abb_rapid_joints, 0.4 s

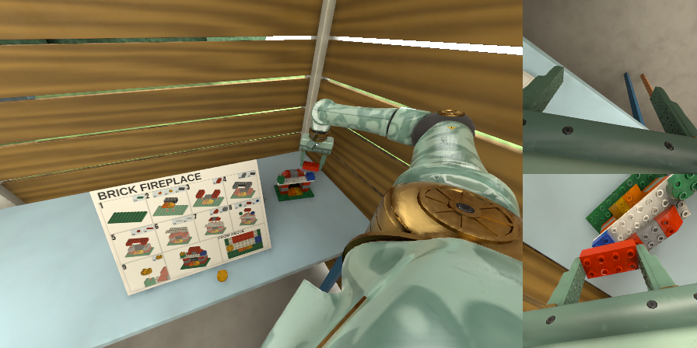R joints 97 93 -95 87 120 -97 88, 381 -614 885, 1 0 -100, 91 42 1, 63. L joints 106 73 -78 137 147 -125 109, 351 290 1009, 0 0 -100, 0 100 0, 110. Torso joints 261. Base. Head -48 40. Camera 155 -63 1307, 51 -57 -64, -74 -67 0
T_ROB_R: MoveAbsJ [96.6,93.3,-94.6,87.0,120.4,-96.6,88.1], vmax, fine, tool0;
T_ROB_R: g_MoveTo 62.6;
T_ROB_L: MoveAbsJ [106.2,73.4,-78.0,136.7,147.3,-125.3,109.0], vmax, fine, tool0;
T_ROB_L: g_MoveTo 110.0;
Set_torso [261.0];
Set_base [0.0,0.0,0.0];
Set_head [-48.1,40.1];

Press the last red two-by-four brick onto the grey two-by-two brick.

T_ROB_R: MoveAbsJ [94.3,83.7,-93.6,80.9,119.4,-94.6,66.5], vmax, fine, tool0;
T_ROB_R: g_MoveTo 52.7;
T_ROB_L: MoveAbsJ [106.3,73.4,-78.0,136.8,147.4,-125.3,109.1], vmax, fine, tool0;
Set_base [0.1,0.1,0.0];
